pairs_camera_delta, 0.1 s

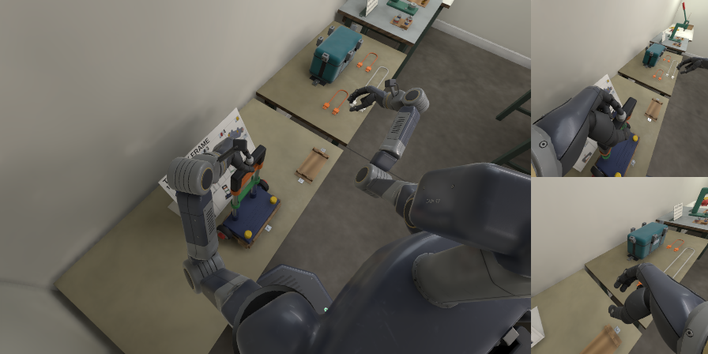R 350 -293 1024, -71 30 63, 8 -86 50, 34, tips 15 22 125, 24 71 125, 6 72 125, -10 40 66, -22 39 60. L -47 -43 698, 55 29 78, 27 83 -49, 16, tips 15 -22 124, 19 -64 123, 6 -44 74, -10 -40 66, -21 -39 60. Base. Camera 1016, 10 -49 -87

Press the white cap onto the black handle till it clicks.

R: position x=-1 y=-1 z=+1 rotation rx=+0.0 ry=+0.0 rz=+0.0 grip=+1 thumb thumb_x=+0 thumb_y=+0 thumb_z=+0 index index_x=+0 index_y=+0 index_z=+0 ring ring_x=+0 ring_y=+0 ring_z=+0 little little_x=+0 little_y=+0 little_z=+0 | L: position x=-2 y=+5 z=+4 rotation rx=-0.2 ry=-0.4 rz=+0.2 grip=+8 thumb thumb_x=+0 thumb_y=+0 thumb_z=+0 index index_x=-8 index_y=-16 index_z=+3 middle middle_x=+0 middle_y=+0 middle_z=+0 ring ring_x=+0 ring_y=+0 ring_z=+0 little little_x=+0 little_y=+0 little_z=+0 | base forward=+0 left=+0 turn_left=+0.0
